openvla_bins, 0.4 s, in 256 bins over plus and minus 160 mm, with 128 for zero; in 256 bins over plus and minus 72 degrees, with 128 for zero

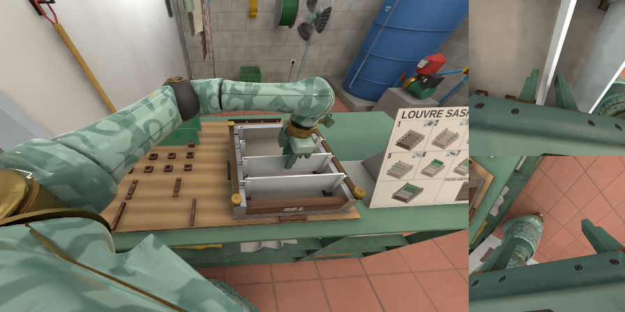R 456 145 119, 0 67 75, 85 39 -35, 110. L 166 15 493, 0 66 75, 7 75 -66, 28. Base. Head 32 49. Camera 1243, 0 -66 -75

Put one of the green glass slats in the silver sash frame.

128 128 128 128 128 128 255 123 109 109 128 128 128 65 128 128 128 128 128
